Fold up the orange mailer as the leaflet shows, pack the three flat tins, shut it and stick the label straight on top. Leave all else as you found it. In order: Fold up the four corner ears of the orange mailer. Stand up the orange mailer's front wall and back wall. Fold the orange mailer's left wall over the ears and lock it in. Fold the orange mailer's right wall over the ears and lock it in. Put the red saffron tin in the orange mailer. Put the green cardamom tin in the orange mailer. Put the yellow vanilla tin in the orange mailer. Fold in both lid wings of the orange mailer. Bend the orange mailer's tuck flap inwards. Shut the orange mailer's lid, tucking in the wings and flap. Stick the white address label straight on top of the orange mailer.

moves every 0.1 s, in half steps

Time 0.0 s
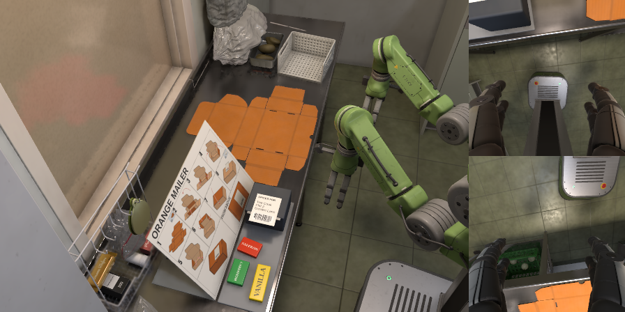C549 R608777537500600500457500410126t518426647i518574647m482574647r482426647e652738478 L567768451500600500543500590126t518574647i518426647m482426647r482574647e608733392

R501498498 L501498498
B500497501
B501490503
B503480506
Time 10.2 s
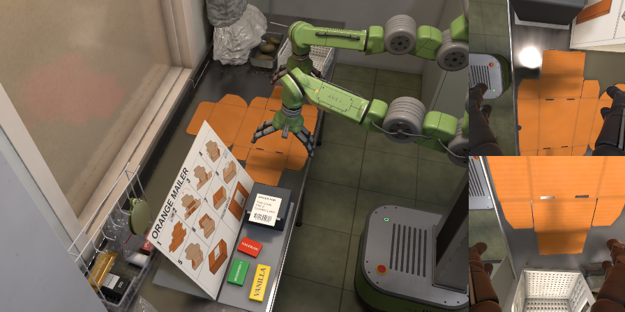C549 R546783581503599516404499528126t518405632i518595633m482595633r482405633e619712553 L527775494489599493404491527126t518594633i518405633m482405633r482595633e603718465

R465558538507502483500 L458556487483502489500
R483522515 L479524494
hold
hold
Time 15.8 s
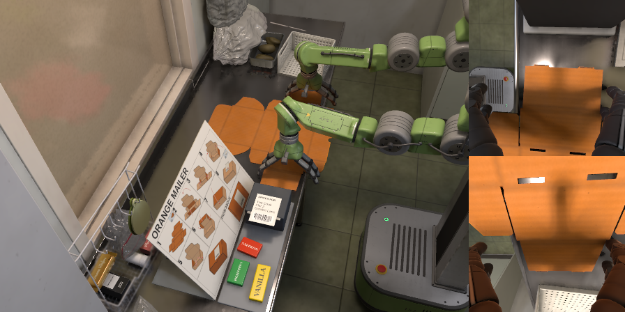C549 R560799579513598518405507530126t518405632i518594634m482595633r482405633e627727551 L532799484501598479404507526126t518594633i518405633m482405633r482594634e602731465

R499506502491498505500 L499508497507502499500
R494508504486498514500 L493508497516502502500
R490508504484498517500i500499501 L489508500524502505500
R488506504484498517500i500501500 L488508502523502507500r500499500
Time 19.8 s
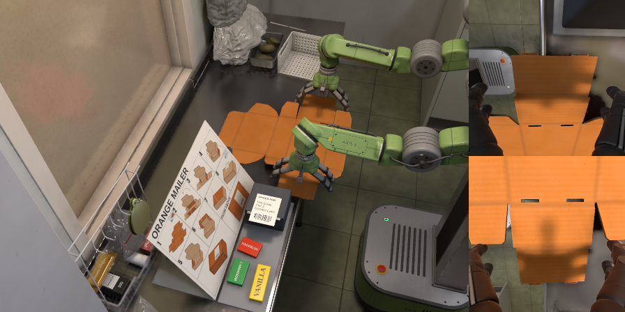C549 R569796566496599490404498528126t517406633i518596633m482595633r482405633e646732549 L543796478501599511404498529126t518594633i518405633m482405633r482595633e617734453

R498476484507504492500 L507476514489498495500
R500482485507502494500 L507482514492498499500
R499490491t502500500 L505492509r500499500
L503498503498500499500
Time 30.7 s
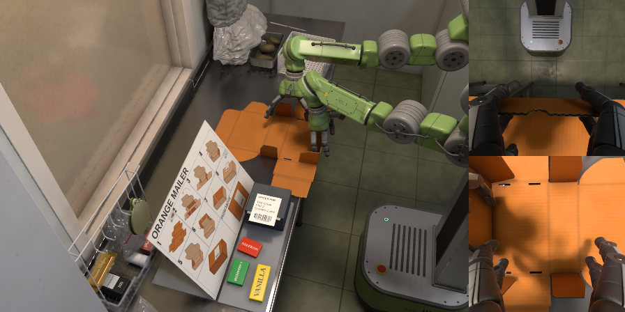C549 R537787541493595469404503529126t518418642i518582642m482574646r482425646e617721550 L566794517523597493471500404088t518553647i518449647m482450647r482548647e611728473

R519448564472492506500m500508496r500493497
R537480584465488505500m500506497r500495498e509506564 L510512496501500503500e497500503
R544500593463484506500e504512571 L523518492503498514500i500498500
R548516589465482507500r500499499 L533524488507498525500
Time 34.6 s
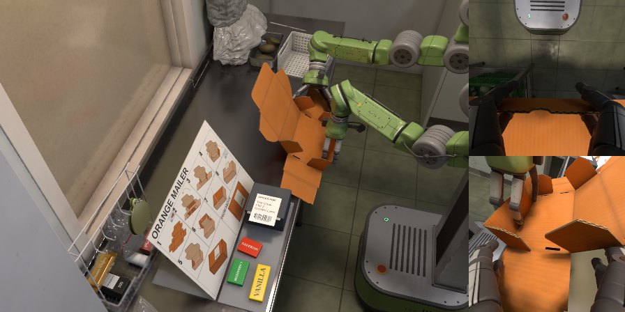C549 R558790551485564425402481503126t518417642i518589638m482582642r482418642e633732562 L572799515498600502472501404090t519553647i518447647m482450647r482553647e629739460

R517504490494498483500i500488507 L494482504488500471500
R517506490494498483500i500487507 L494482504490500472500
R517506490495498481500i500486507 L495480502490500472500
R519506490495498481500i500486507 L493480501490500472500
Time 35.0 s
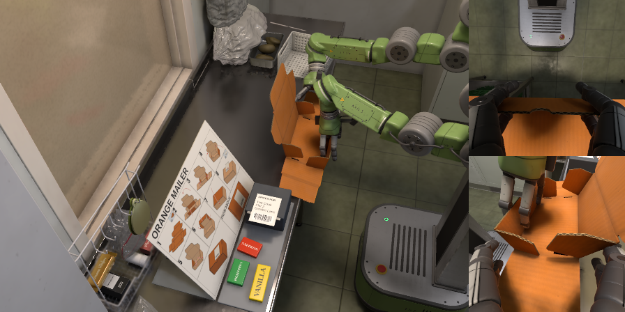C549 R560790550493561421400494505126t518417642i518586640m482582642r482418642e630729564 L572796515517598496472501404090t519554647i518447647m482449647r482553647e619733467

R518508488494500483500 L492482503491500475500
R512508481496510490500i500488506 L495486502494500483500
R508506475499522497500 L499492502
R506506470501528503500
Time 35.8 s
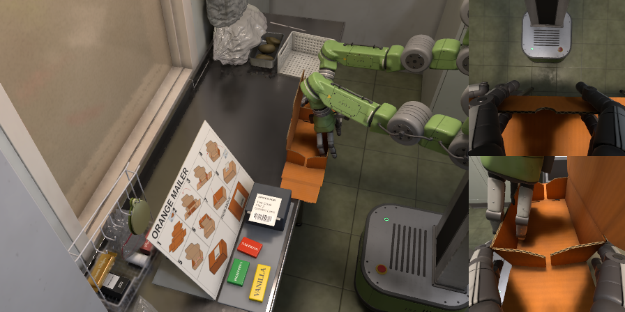C549 R562792544476558422404500529126t518418642i518580643m482582642r482418642e641733557 L571794515529595493472501404090t519554647i518448647m482448647r482553647e612728471

Ri500495502
hold
Rt500495497i500501499m500505497r500495497 L503498503498502499500
R504500491i500503498 L504498506
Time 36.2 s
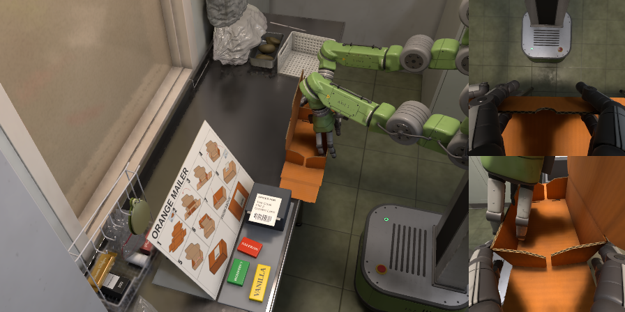C549 R561792544476558422404500529126t518417641i518581642m482583641r482417641e641733557 L571794515529595492472501404090t519554647i518448647m482448647r482553647e612728472

R502502490i500503498m500504497r500496497 L504498510
R501502492i500501499 L504500510
L503500508
R502500494
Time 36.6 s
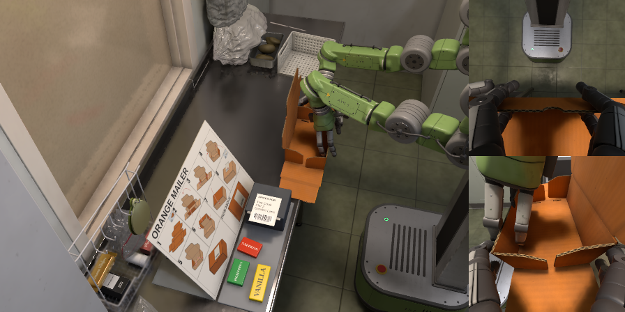C549 R561793543476558422404500529126t518413639i518589637m482587639r482413638e641733557 L571794517529595492472500404090t519554647i518447647m482448647r482553647e612727473

hold
Ri500495503
Rt500503502i500497502
Rt500509505i500499500m500494504r500506504
R502500496498498499500t500514507m500488507r500511507
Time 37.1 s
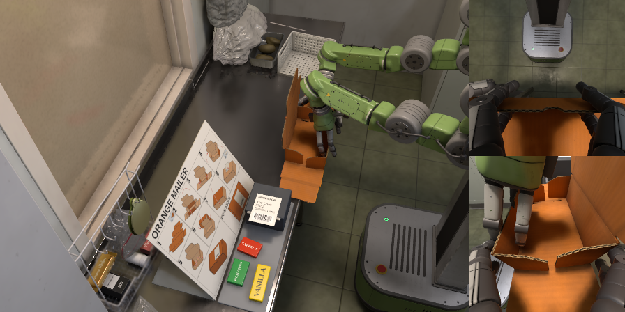C549 R561792543476558422404500529126t518415641i518591636m482586639r482414639e642733557 L571794517529595492472500404090t519554647i518447647m482448647r482553647e612728473

Rt500513506i500499500m500488507r500512507
R500500496496498500500t500502501i500500501m500501500r500512505
Rt500497498m500501499r500511503 Li500498499
R500498496496500500500r500510501
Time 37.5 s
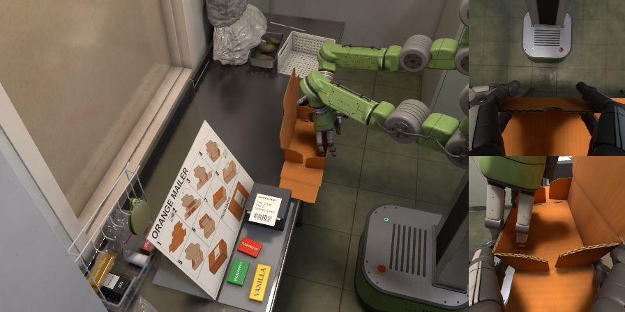C549 R561792543477556420404501528126t518419642i518594634m482584641r482428646e640733558 L571794517529595492472500404089t519554647i518449647m482448647r482553647e612727473

R500498496496500500500i500501500r500512501
R502498496496500500500t501504502i500494504m500491505r500507503
R502498496496500500500t501507503i500490506m500486506r500510504
R500498496496500500500t501508503i500488507m500485506r500511504
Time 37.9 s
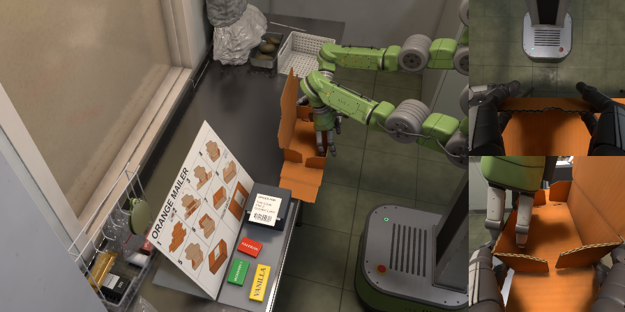C549 R561792542477553418404502529126t518419642i518593634m482582642r482432647e640734558 L571794517529595492472501404089t519554647i518449647m482448647r482553647e612727473

R500498496494498498500t501508503i500489506m500485506r500514503e492510503 Le496496505
R500498496494500498500i500490505m500484506r500515503e495512502
Rt501507503i500490505m500483506r500517503e497510501 Le496496505
Rt500508503i500490505m500481507r500518504 L504500502
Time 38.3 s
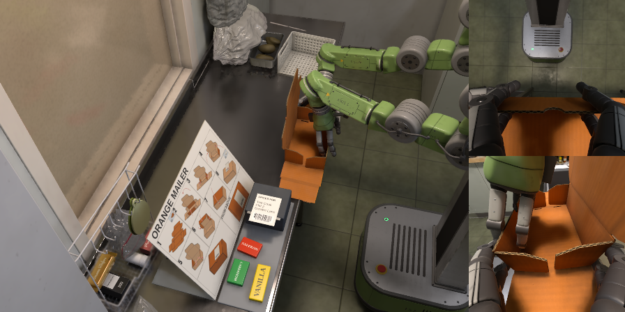C549 R561792542477550417404503528126t518422643i518586638m482581642r482433647e639735559 L571794517529595492472500404088t519554647i518450647m482448647r482553647e612727473

Rt500509503i500490505m500479507r500520504
Rt501510504i500491505m500478508r500522504
Ri500491505m500476508r500523504 Lt500499500
Rt501510504i500491504m500474508r500525504
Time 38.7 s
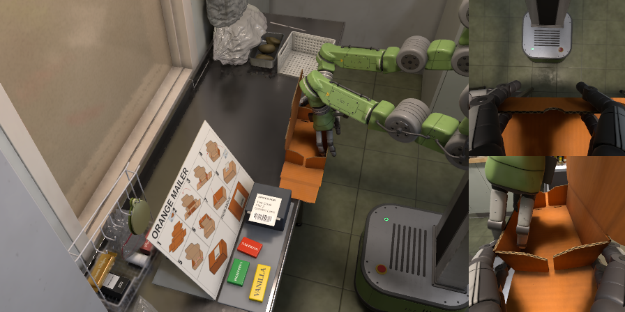C549 R561792543477550417404503528126t518424644i518582640m482581643r482433648e639735559 L571794517529595492472500404088t519554647i518451647m482448647r482553647e612727473

Rt501511503i500489504m500472508r500527503 L501498492t499500500i500495500m500498500r500501500
Rt501512503i500489504m500471508r500529503 L499494482499500502500t500502500i500493500m500496500r500503500
Rt501511503i500489504m500468508r500531503 L501474481504500517500t500503500i500492500m500495500r500505500
R502500496t500509503i500489505m500465509r500534503 L505448483510500534500t500504500i500494499
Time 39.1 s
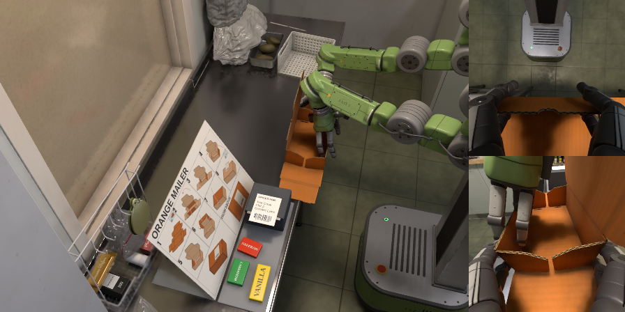C549 R561792542477550416404503528126t518429646i518578642m482580643r482434648e639736559 L570793515528596492473500404093t518555647i518446647m482444647r482554647e614727470

Rt500509503i500488505m500464509r500535503 L508432486512500544500t500502500m500498499
Rm500466509 L506430490512498546500
L490436494512494546500
Rr500535503 L468442498511488543500
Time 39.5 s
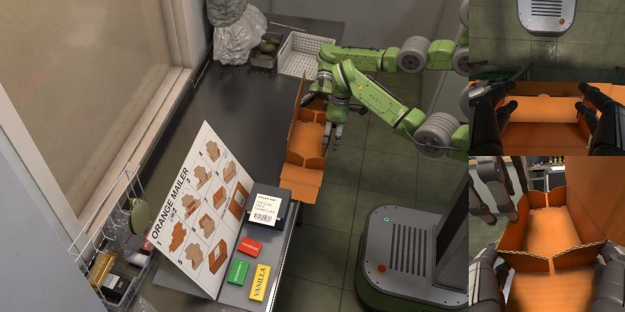C549 R561792542477550416404503528126t518430646i518578642m482581643r482435648e639736559 L570778513492600503475501403100t518558647i518442646m482442646r482558647e629729459

L450448501509482542500
Ri500489504m500465509 L438454505507480542500
L432456507506478543500
L432454507506478543500
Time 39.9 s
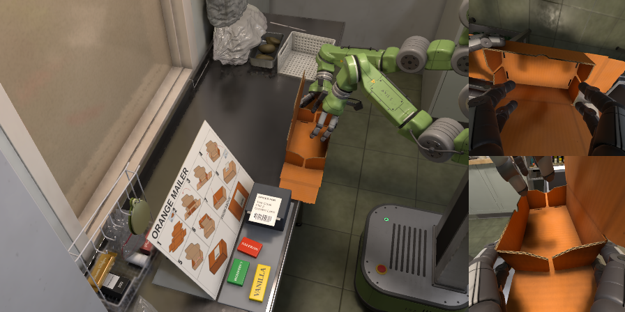C549 R561792542477550416404504528126t518430646i518578642m482581643r482435648e639736559 L558769514465594505486500401100t518558647i518442646m482442646r482558647e631732458

L430464508505482535500
L428476512505488524500
L449488509503494514500
L479494504
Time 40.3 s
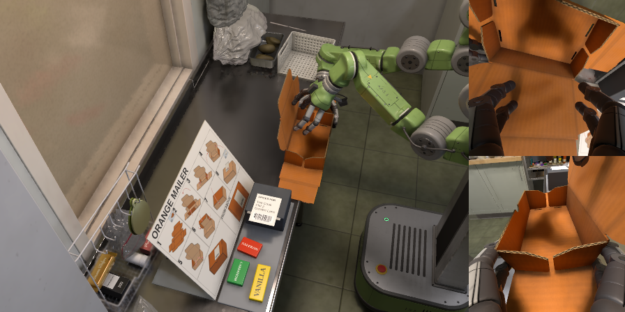C549 R561792542477550416404504529126t518430646i518580641m482581643r482435648e639735559 L542762517445583503497502400100t518558647i518442646m482442646r482558647e628733462

Rt500507502i500488505m500463509
R505498498501498503500 Lm500499501
hold
L503500497t500497500i500502500m500502500r500499500
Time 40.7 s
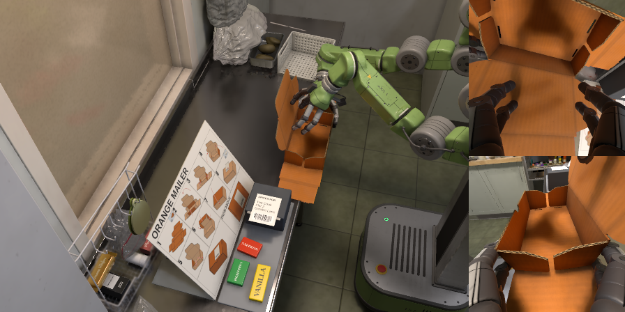C549 R561792542477549416404504529126t518430646i518580641m482581643r482435648e639735559 L541761517444583504497503400100t518558647i518442646m482442647r482558647e628734462

L527508476500494506500t500491500i500508500m500508500r500493500
L560516447500488517500t500488500i500513500m500511500r500489500
Ri500489504m500462509r500536502 L581522427500484522500i500513500m500512500r500488500
L584522422499486523500t500495500i500513500m500512500r500488500
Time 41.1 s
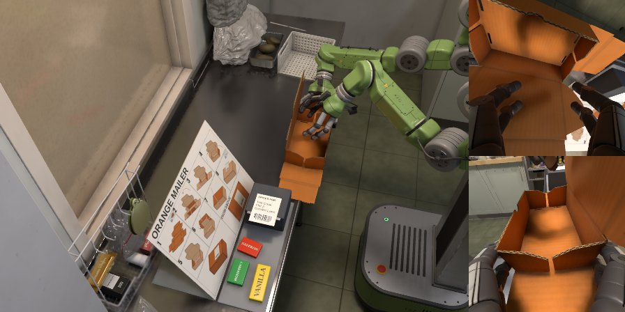C549 R561792542477549416404504528126t518430646i518578642m482581643r482435648e639736559 L549763510438578501502503400081t518548647i518451646m482450647r482550647e639737451

R502498501503500499500i500491504r500535503 L579528422498488527500t500497500i500512500m500512500r500488500
R500502504504500495500 L573536422495488528500t500496500i500512500m500512500r500488500
R500502506505500493500 L567544419494490530500t500494500i500512500m500512500r500488500
R500502506505500493500 L562550417493492532500t500492500i500505500m500506500r500494500
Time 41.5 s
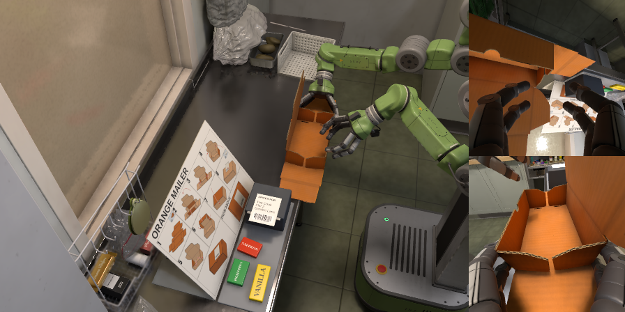C549 R561792543479551417404506528126t518430646i518579641m482581643r482435648e638735559 L566770491422562493511502401059t518542647i518467646m482466647r482534647e653739429

R502502505505500493500 L549564416492494536500t500488500i500505500m500505500r500495500
R504502506505500493500i500492503m500461509 L534580417490492539500t500488500i500503500m500504500r500496500
R503502508505500493500 L510600428490492541500t500497499i500508498m500509498r500491498
R501502507506500491500 L486616440489492543500t500499500i500501500m500501500r500499500
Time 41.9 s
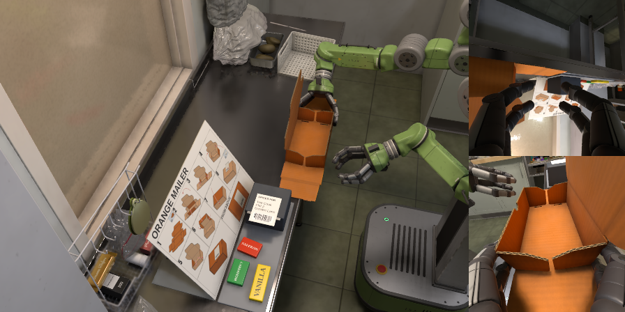C549 R561792544481553417405509528126t518430646i518579641m482581643r482435648e637734560 L572783476410541486515500401042t518530647i518471646m482471647r482529647e654742414

L472624447490494541500t500497499i500503499m500503499r500496499
R501502503 L470622451490494539500t500488498i500510498m500511497r500489497
L481582468494496526500t500498500i500499500m500499500r500501500
Re504508495 L492534488i500496501m500496501r500504501
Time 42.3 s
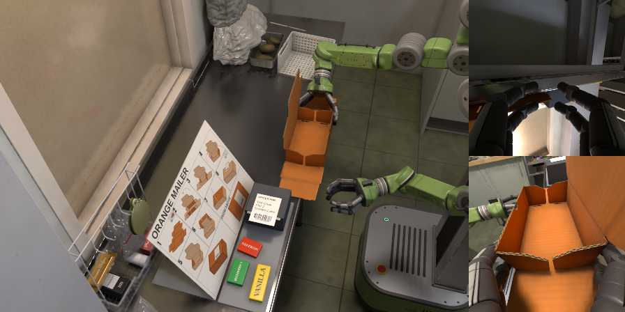C549 R561793545482554417405512528126t518429646i518579641m482581643r482435648e636734561 L566809465403510480520499402028t518523645i518479645m482479645r482520645e654754424

Rt500507502i500493503m500460509 L500506496499500502500
L502498496500500500500
hold
L500500500
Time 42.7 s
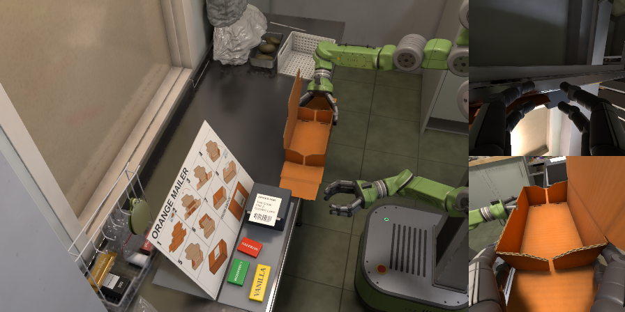C549 R561793545482554417405512528126t517430645i518579641m482581643r482435648e636735561 L566809464402510480520499402039t518528646i518473646m482473646r482527646e655755424

L486500503499500502500
R502500501503502497500 L466500504498500504500
Rm500459509 L455498505498500504500
L454496507498500504500
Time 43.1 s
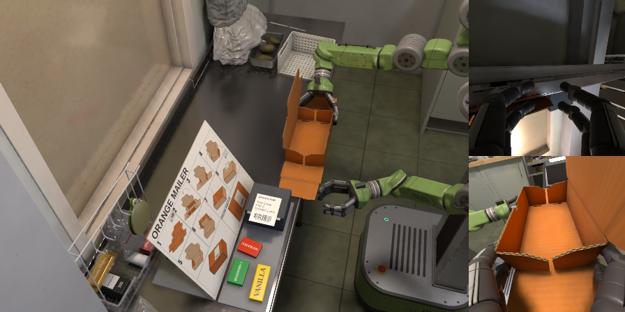C549 R561793545482553417405513529126t517429645i518579641m482580643r482435648e636735561 L560810465402508480520498402039t518528646i518473646m482473646r482527646e655756429

R503502499 L468474504496500505500
L485446500489500506500
L496432494481502503500
L494428493479504498500
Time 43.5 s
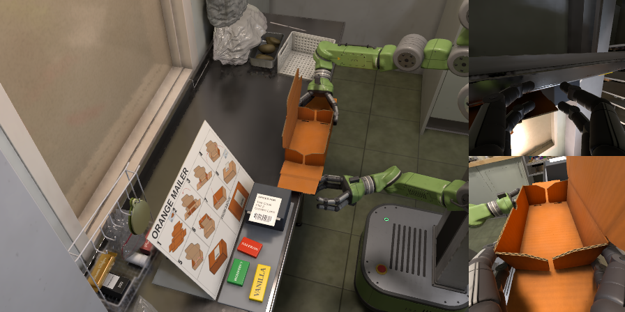C549 R561793545482553417405513529126t517428645i518580641m482580643r482435648e637735561 L555801465402503480519491402039t518528646i518473646m482472646r482527646e657755429

R500502500t501507503i500494503m500458509 L476432495485506494500
R497502501 L454438496490508492500m500502500
R492502503 L436452504505506483500
R483502506506498500500m500457509r500536502 L427468514519504473500
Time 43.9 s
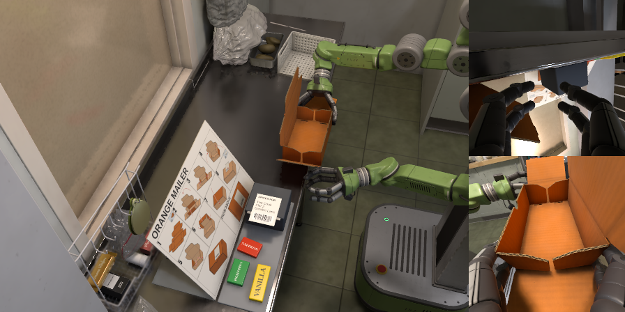C549 R560793545481553418406513530126t518429646i518580640m482581643r482435648e636735561 L546789465402510485514483402039t518528646i518473646m482473646r482527646e662750431

R475502507 L433474527534506464500
R470502509 L444476538545510458500
R471502508 L459474544548512457500
R474502507e477510508 L476472544544514462500
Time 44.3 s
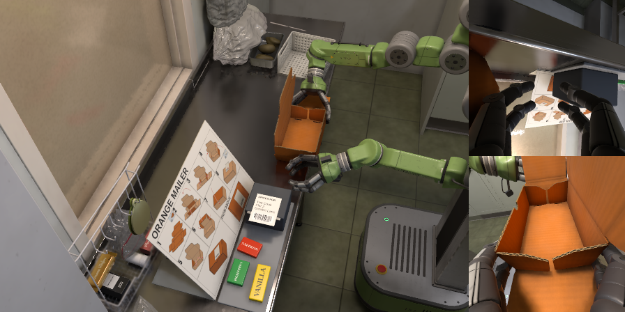C549 R554793548482554418405512529126t518429646i518580641m482581643r482435648e630733564 L534784472408540498507509401039t518528646i518473646m482473646r482527646e658742439

R478500506e481510505 L485472542538516466500e478456521
R486500503e488502504 L491480529524512477500
Rm500456509r500535502e496500500 Lm500499500
L503500503503502497500
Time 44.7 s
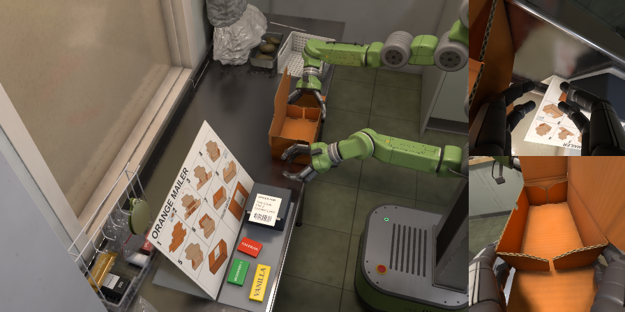C549 R551793549482554418405512529126t518429646i518580641m482581643r482435648e627734565 L531781479416553513502526403038t518528646i518473646m482473646r482527646e654736442

L504500500i500499501
hold
L502498501
L499490513507506492500i500499500
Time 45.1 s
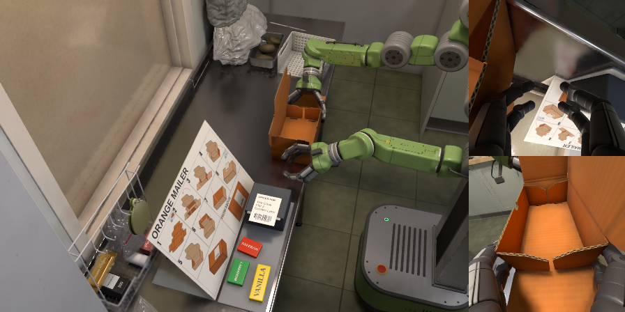C549 R551793549482554418405512529126t518429646i518580641m482581643r482435648e627735565 L531781479417553513502527404039t518528646i518473647m482473646r482527646e654736442

L495480528516514483500e480496511
L493472538520518478500e471502514
Re498496499 L491472544522518479500e466506514
Re498490499 L494484552524518484500e467518512
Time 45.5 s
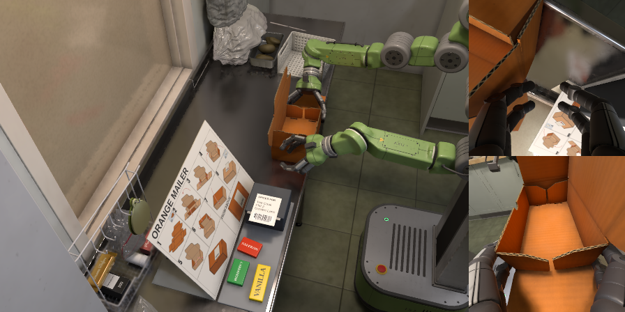C549 R551793549482554418405512529126t518429646i518580641m482581643r482435648e627735565 L530777485425561527496537407039t518528646i518473647m482473646r482527646e649735444

L498502558524518488500
L499512560516518493500
Rt501506502m500455509 L498516558502518496500i500496500
L497520550487518499500i500492501
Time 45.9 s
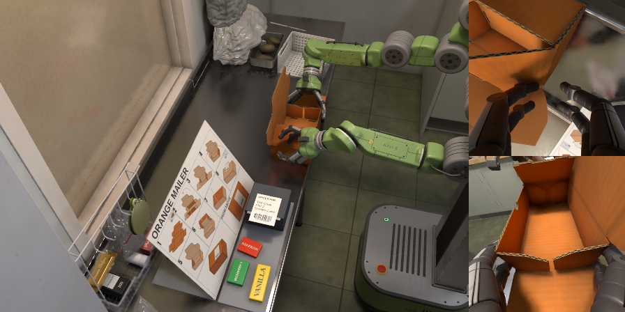C549 R551793549481555418405512530126t518429646i518581640m482581643r482435648e627734565 L529777499435562545487549414030t518528646i518482644m482473646r482527646e643738446

L495522539475516503500i500487503
L496522526467512506500i500489503
L499524519465510507500i500492502
L501526513465508507500i500496502
